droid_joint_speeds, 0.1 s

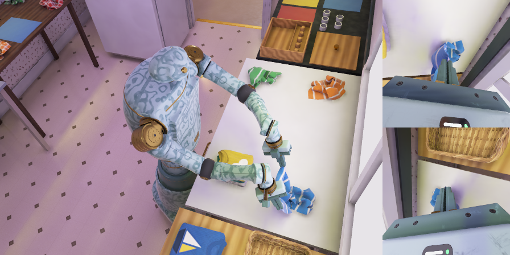R joints 47 -10 9 91 116 128 9, 611 -250 978, 43 -9 -90, -83 -42 -36, 3. L joints 69 -2 -57 73 73 -111 5, 581 -51 981, 37 -14 -92, 93 6 37, 2. Torso joints 344. Base. Camera 626 -860 2279, -31 53 -79, 92 36 -11

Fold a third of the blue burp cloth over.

[0.01, 0.08, -0.21, 0.39, 0.03, 0.36, 0.39, 0.95, 0.18, 0.12, 0.00, 0.28, 0.02, -0.34, 0.19, 0.96, 0.002, 0.000, 0.000, 0.00]
